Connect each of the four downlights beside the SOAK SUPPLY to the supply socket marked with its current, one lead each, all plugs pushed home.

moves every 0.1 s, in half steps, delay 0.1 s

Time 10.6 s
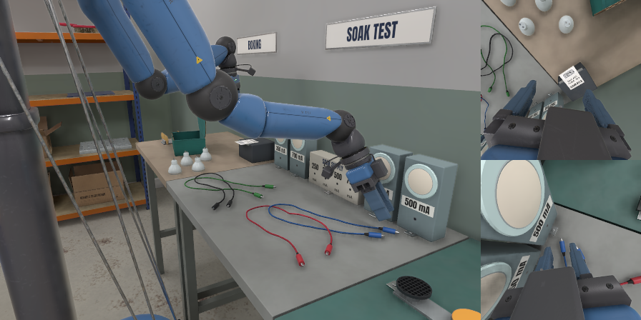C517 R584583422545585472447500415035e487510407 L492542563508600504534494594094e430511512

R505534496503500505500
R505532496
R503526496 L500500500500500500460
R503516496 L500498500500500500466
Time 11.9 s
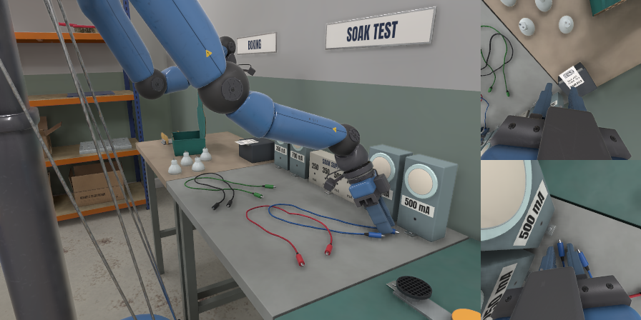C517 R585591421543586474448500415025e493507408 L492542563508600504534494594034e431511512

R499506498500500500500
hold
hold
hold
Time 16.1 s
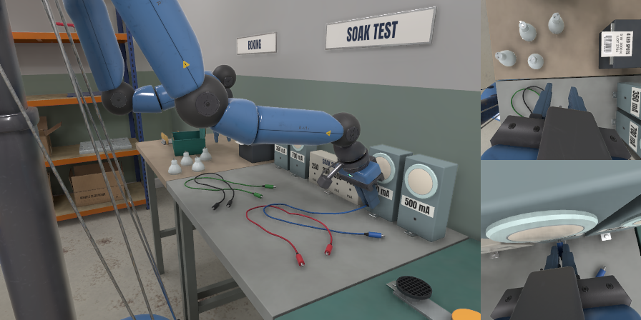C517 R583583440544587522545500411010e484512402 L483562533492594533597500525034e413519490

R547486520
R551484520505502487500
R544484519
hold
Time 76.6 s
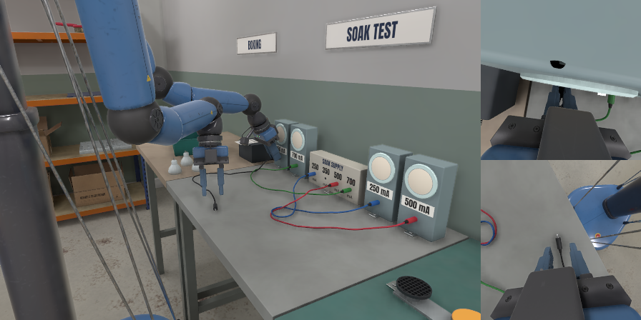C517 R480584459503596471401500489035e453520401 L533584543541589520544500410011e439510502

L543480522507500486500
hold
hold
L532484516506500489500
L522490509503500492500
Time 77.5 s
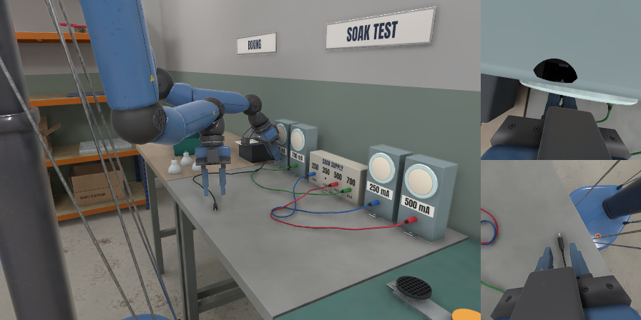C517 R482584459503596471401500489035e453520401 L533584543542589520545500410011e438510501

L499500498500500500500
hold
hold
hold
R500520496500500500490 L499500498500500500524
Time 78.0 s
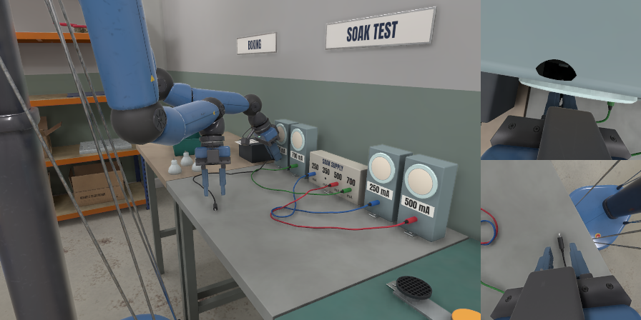C517 R481584459503596471401500489035e453520401 L533584543542588521544500410011e438511501

R500540491
R499538489
R499526494
R500514496
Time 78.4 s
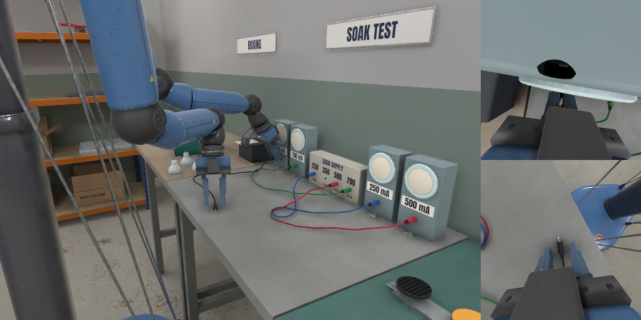C517 R481592458503595470401500489026e453520401 L533584543542589521545500410023e437511501

hold
L500498500
hold
hold
hold
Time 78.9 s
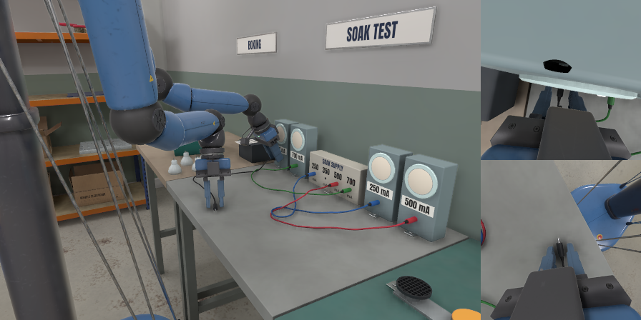C517 R481592457503596471401500489025e453520401 L533584543542589521545500410035e437511501

R500500500500500500475
hold
hold
hold
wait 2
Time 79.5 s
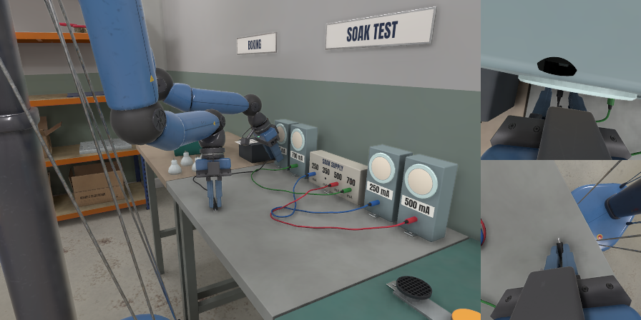C517 R482592458503596471401500489010e453520401 L533584543542589521544500410035e437511501

R499490498500496500500 L495488498
R499472498500492500500 L486470493500502500500
R504458503500484500500 L473452489500504500500
R511450504500474500500 L454442486500508500500
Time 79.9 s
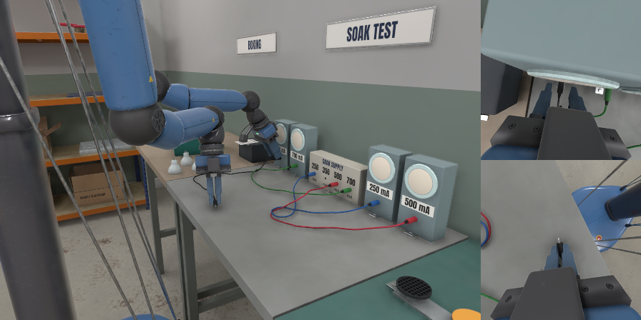C517 R482588457504596471401500484010e453520400 L531579542542589520544500410035e435512500

R525454506499466498500 L438442485499512498500
R541468512499464498500 L424448485499512498500
R550480516500462500500 L418456485502512499500
R554490517500462500500 L416462486502512499500
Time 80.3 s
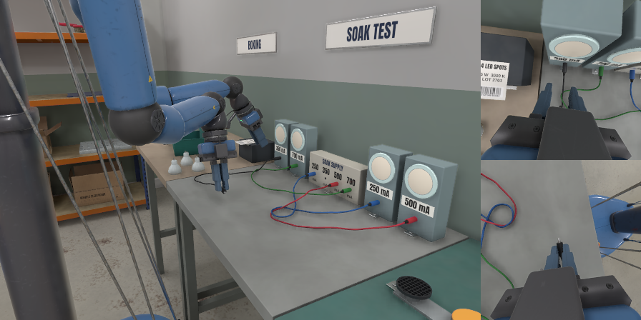C517 R488580459512596473408500460010e453520400 L517567539544588517536500407035e421517495

R556496516500464500500 L416470486500512500500
R557498517500464500500 L417480484500512500500
R555498518500462500500 L427492486500510500500
R554496517499462498500 L445502491499508498500
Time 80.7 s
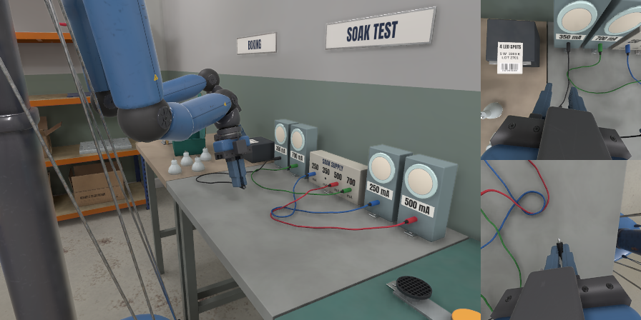C517 R502579464519596478426499433010e456519405 L497561535546588513527500404035e402520487

R555496518499464498500 L464506495
R555498518500464500500 L486504498500502500500
R555498518500462500500
R554496517500462500500
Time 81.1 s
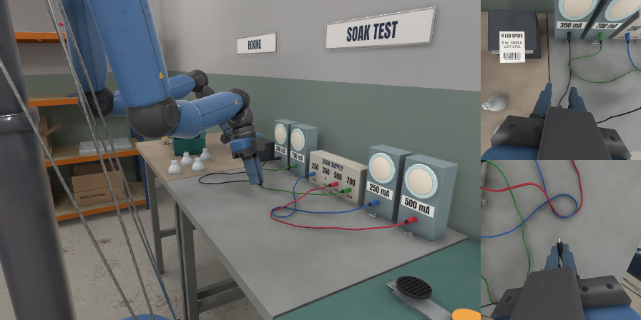C517 R513578467524596483444499417010e459518407 L492562535548587512524500403035e398521484

R554496517502464499500
R553496519502464499500
R553496519500462500500
R552496517500462500500
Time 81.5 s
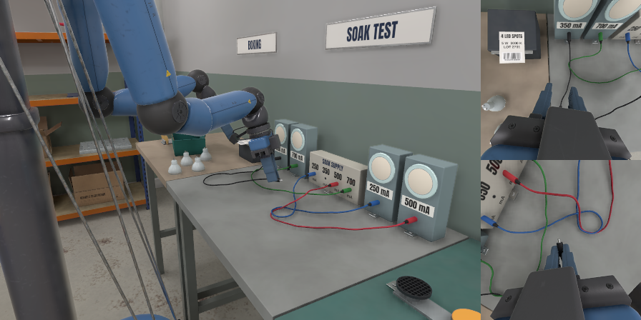C517 R525578471528596491470500405010e463517410 L493562535547587512525500403035e398521485

R552496517500464500500 L500500500
R553498519500464500500
R553498519500464500500
R553498519502462499500
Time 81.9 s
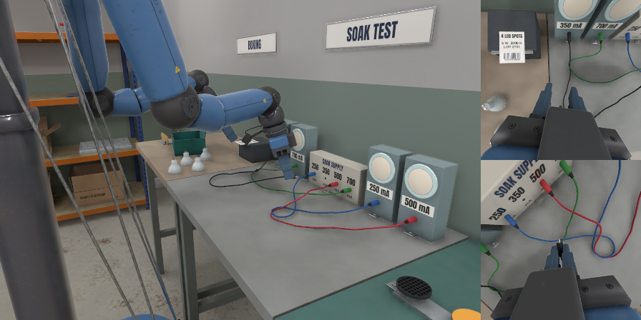C517 R537577475529596499497499400010e468515414 L493562535547587512525500403035e398521485

R551502518502462499500
R549510519500464500500
R545518521499464498500
R541526521499464498500
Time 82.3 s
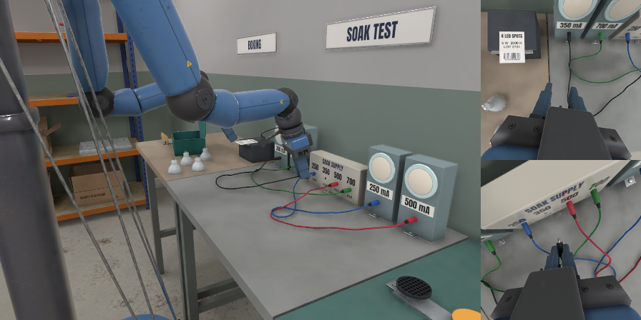C517 R548579479528596507525500403010e475512417 L493562535547587512525500403035e398521485

R533526518500470500500
R527518516500482500500
R520508510502490499500
R511502506
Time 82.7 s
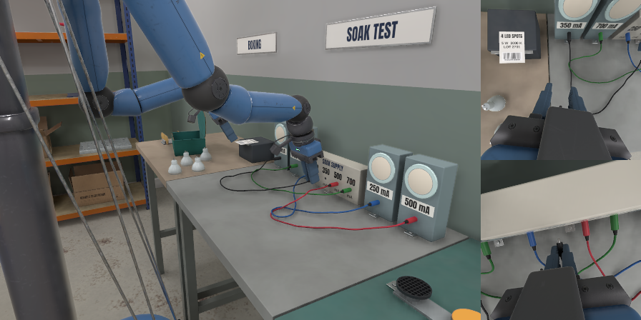C517 R555584483527596512543499410010e483508422 L493562535547587512525500403035e398521485

hold
R498500501500500500500
R498500501
hold
hold
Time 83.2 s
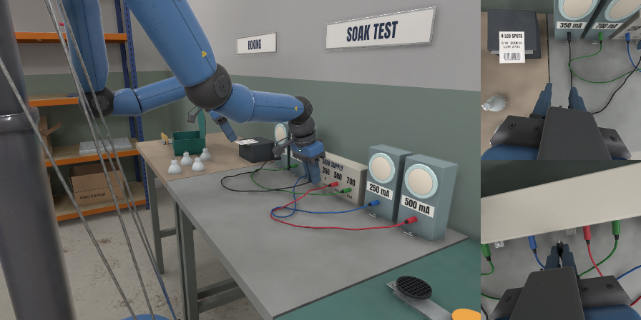C517 R556584483527596513544500410010e484507423 L493562535547587512525500403035e398521485

hold
R504498500
R512498501
R513500505
R511500506
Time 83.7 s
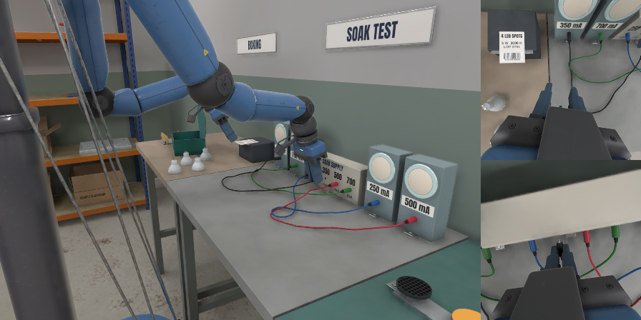C517 R558584484527596513544500410010e486505424 L493562535547587512525500403035e398521485

R509500505
R509498505
R511498506
R517496508501500497500
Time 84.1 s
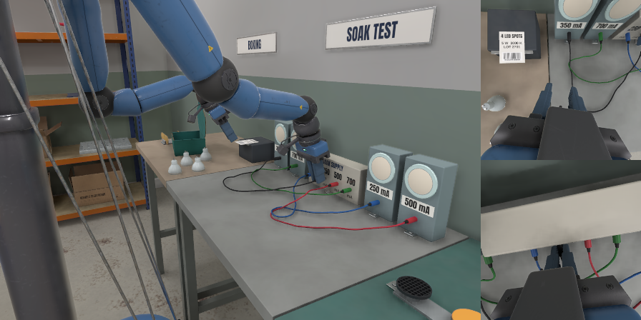C517 R559584485526596513544500410010e488504425 L493562535547587512525500403035e398521485

R524492513
R533490518506500493500
R537488522506500490500
R541486525506500489500
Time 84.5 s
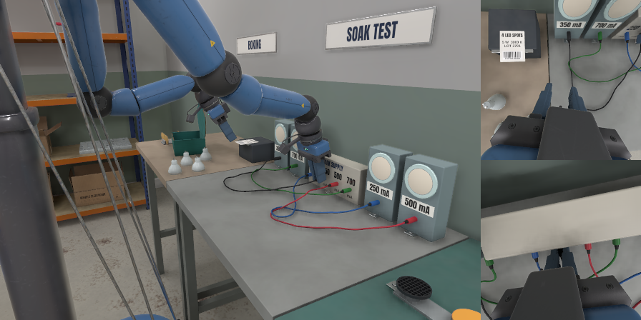C517 R560584485526596512544499410010e490501428 L492561534548587512524500403035e398521484

R543484526507500488500
R546484527509500487500
R543482526
hold
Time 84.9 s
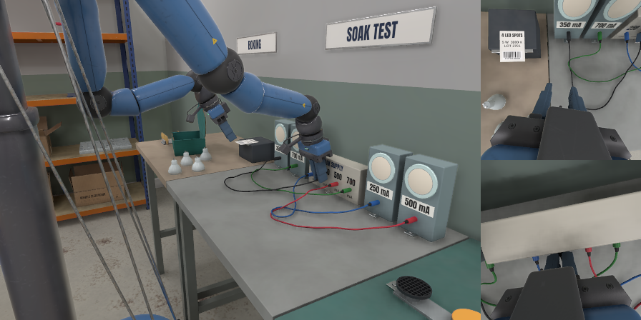C517 R561584486526596512544499410010e492500429 L492561534548587512524500403035e398521484

hold
R531488519506500490500
R521492512506500493500
R512496507505500496500
R504498503502500499500
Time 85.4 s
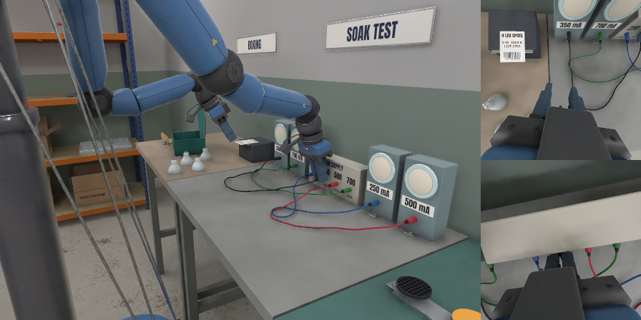C517 R561584486526596512544499410010e490501428 L492562534547587512525500403035e398521485

R501500502
R500502500
R500502500500500500500
hold
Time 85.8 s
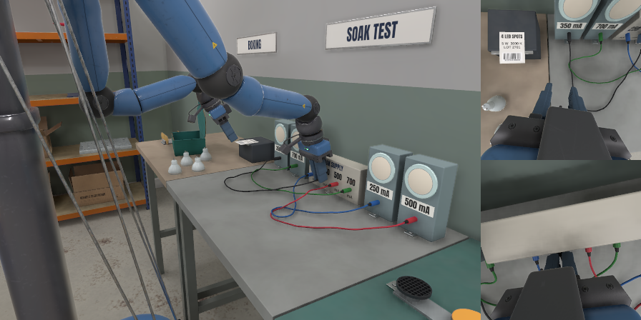C517 R561584486526596513544500410010e490502427 L493562535547587512525500403035e399521485

hold
R497502499 L500500500
hold
hold
R497502499501500502525
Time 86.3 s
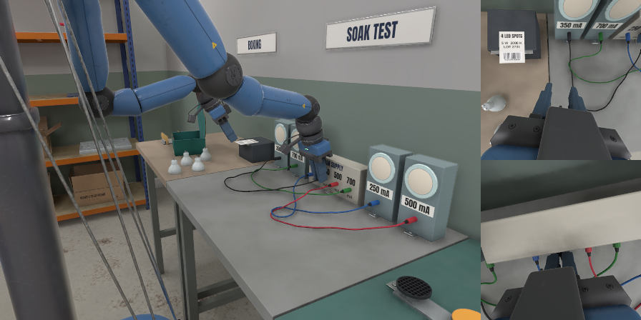C517 R561584486526596513544500410010e490502427 L493562535547587512525500403035e398521485

hold
hold
hold
hold
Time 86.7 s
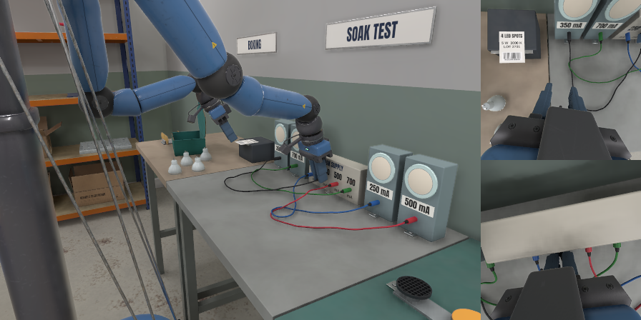C517 R561584485526596513544500410019e490502427 L493562535547587512525500403035e398521484

R500498500
R499494498
R491476495499500498500
R483456488501500497500
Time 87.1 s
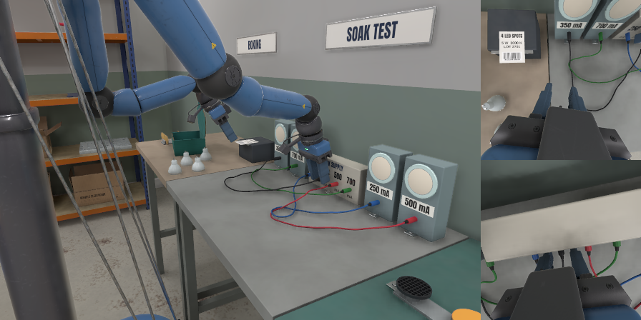C517 R561583485526596513544500410035e490502427 L493562535547587512525500403035e398521484

R472444473504500494500
R465436459506500489500
R458438444507500486500
R456442435507500486500
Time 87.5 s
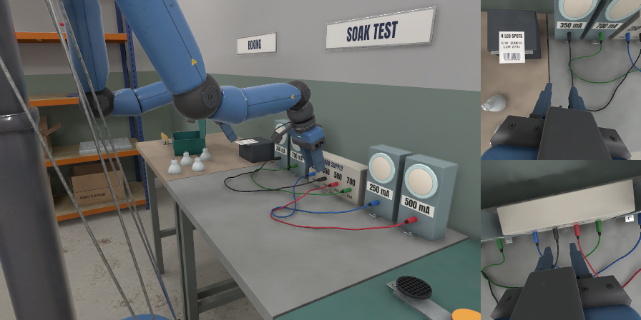C517 R554571479532593516544500410035e479511417 L493562535547587511525499403035e398521485

R453454429505500487500
R454466426506500489500
R462482438506500489500
R470496455505500491500
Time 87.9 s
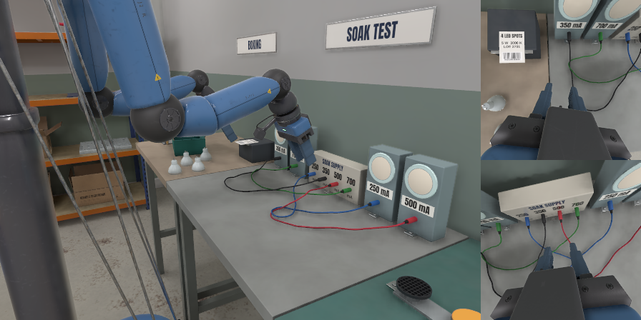C517 R543561462542589521544500410035e459520398 L493562535547587512524500403035e398521485

R483504473
hold
hold
hold
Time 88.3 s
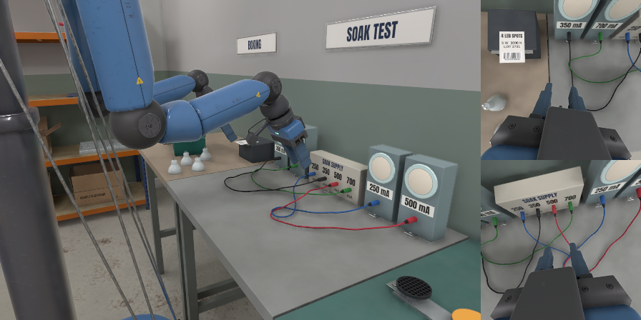C517 R541562459543588522544500410035e455520395 L493562535547587512525500403035e398521484

hold
hold
hold
hold
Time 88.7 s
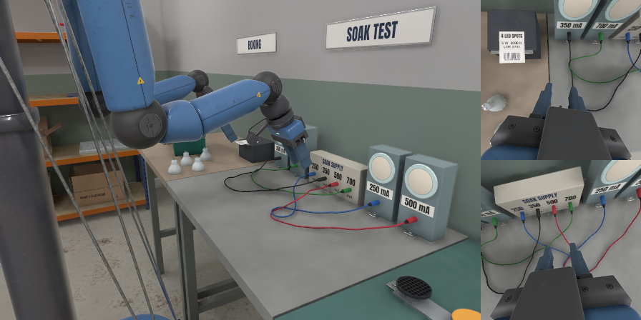C517 R541562459543588521544500410035e455520395 L493562535547587512525500403035e398521485

hold
hold
hold
hold
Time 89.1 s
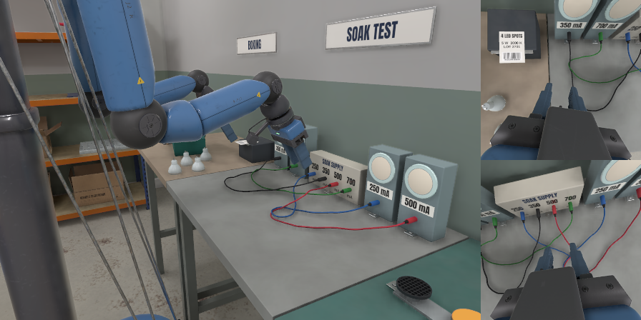C517 R541562459543588521544500410035e455520395 L493562535547587512525500403035e398521484

hold
hold
hold
hold
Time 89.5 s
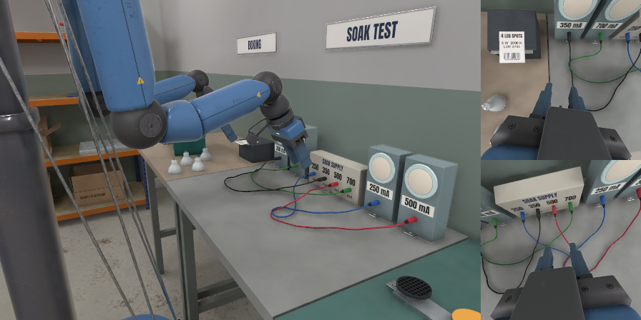C517 R541562459543588521544500410035e455520395 L493562535547587512525500403035e398521484

done
